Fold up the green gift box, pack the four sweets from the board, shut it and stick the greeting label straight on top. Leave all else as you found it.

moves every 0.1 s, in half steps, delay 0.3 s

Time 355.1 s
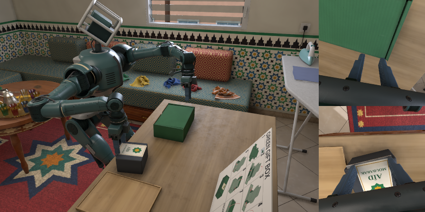C528 R454662463499600501520500598071e380614464 L536646544502598481535517592031e512600626

R500508500
hold
R500504500
hold
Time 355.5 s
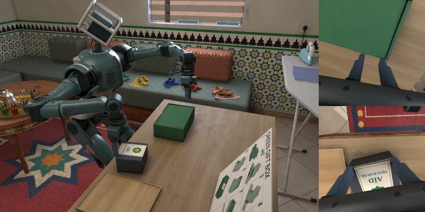C528 R453663463499600501520500598082e379614464 L536646544502598481535517592031e512600626

R500504500500500500497
hold
R500504500500500500497
hold
R500504500500500500497
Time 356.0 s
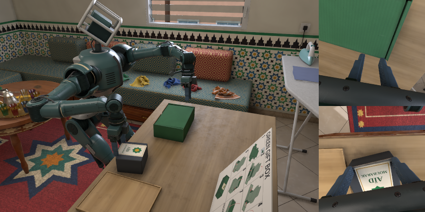C528 R453663463499600500520500598080e379614464 L536646544502598481535517592031e512600626

hold
hold
hold
hold
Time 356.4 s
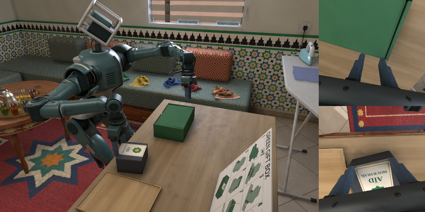C528 R453663463499600500520500598076e379614464 L536646544502598481535517592031e512600626

hold
hold
hold
R500500500
R500496500
R500496500502500501497
R500498500500500500496
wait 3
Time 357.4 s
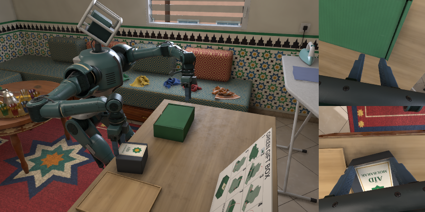C528 R453663463499600501520500598072e379614464 L536646544502598481535517592031e512600626

R504482498500502500467
R508466499500504500500
R513466499499510502500
R516482499498518506500
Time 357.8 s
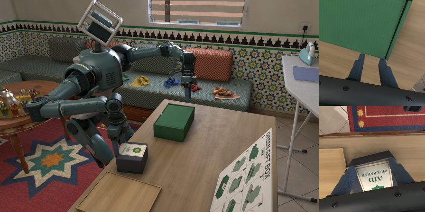C528 R453663463499600500520500598066e379614464 L536646544502598481535517592031e512600626

R524488498497530510500
R530488499498542513500
R534486500496550516500
R537486500494556518500
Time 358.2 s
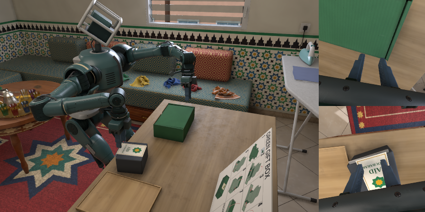C528 R456657462496600500530502595037e383613463 L536646544502598481535517592031e512600626

R540486499496556519500
R539486501496556519500
R538488502493556520500e573476511
R536492504489556522500e570468516
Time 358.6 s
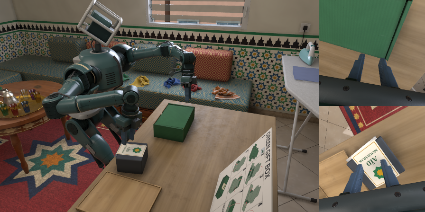C528 R464654462484599500562510578037e396610462 L536646544502598481535517592031e512600626

R534496505485554524500e572456523
R529504504483550527500e571458529
R526506504480550528500e574462534
R525508506480550528500e576480535
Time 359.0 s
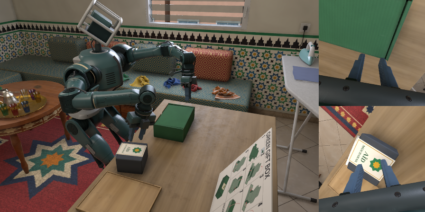C528 R472652463470595504585525547037e412606465 L536646544502598481535517592031e512600626

R524506505482546524500e570498533
R521508505484540523500e563506533
R516508504487530518500e549506528
R511510505492520511500e536500521
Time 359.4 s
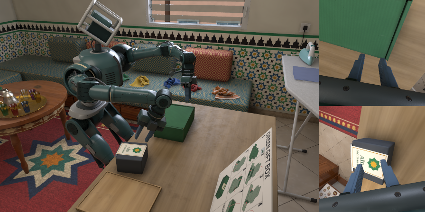C528 R477653463452588506588547509037e427598471 L536646544502598481535517592031e512600626

R503520502495512506500
R499528502
R497534500
R497532500500500500500
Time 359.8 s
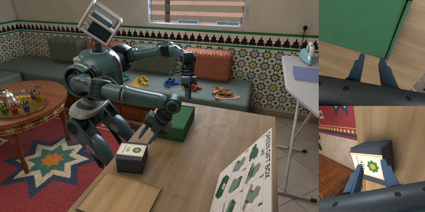C528 R480655464444582509581557488037e438599477 L536646544502598481535517592031e512600626

R497520500
hold
hold
hold
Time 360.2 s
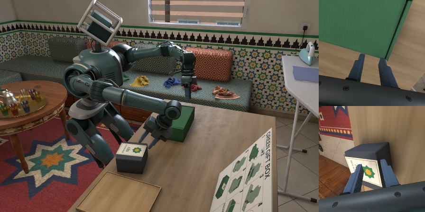C528 R480661465443582510581557486037e439602477 L536646544502598481535517592031e512600626

R500502500
R499502502
R496504502
R494502501
hold
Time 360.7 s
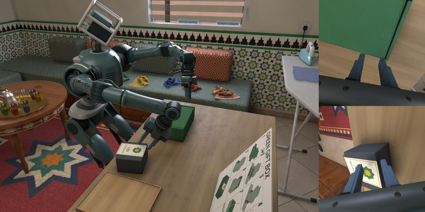C528 R479662465443582509581557486037e439602477 L536646544502598481535517592031e512600626

R497498500
R497500500
R497500500
R497500500
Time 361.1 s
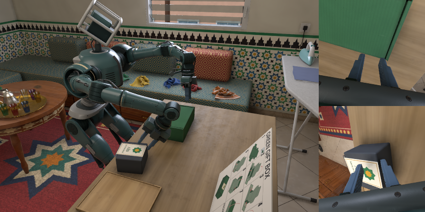C528 R479662465443582509581557486037e438602476 L536646544502598481535517592031e512600626

R497500500
R497500500
R497500500
R500500500
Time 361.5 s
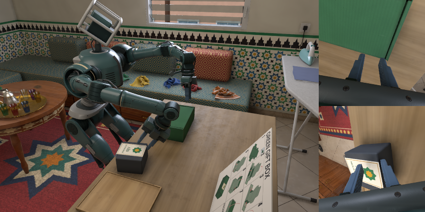C528 R478662465443582509581557486037e437602476 L536646544502598481535517592031e512600626

hold
hold
hold
hold
hold
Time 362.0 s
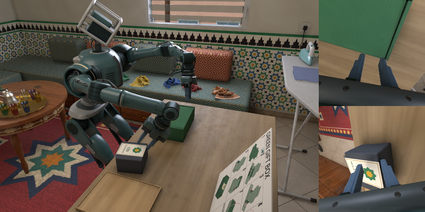C528 R478662465444582509581557486038e437602476 L536646544502598481535517592031e512600626

hold
R497498500
R497496500
hold
R497494500
R497494500
R497494500
R497494500
